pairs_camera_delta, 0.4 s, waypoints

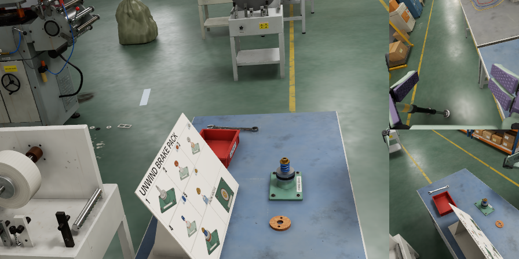R 518 47 1028, -1 88 -48, -89 21 40, 120. Base. Camera 830, -13 -89 -44

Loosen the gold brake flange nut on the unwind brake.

position x=+0 y=+0 z=+1 rotation rx=+0.0 ry=+0.0 rz=-0.1 | base forward=+39 left=-45 turn_left=+0.0
